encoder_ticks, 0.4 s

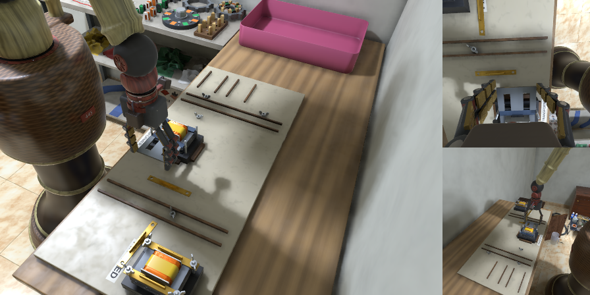R joints 12 16 36 102 0 26 78, 509 -101 81, 0 0 -100, -100 0 0, 95. Torso joints 260. Base. Camera 875 -547 692, -26 64 -72, 91 41 4
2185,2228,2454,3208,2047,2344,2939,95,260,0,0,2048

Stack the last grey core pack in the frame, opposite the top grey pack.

2161,2224,2457,3214,2048,2340,2961,84,260,0,0,2048
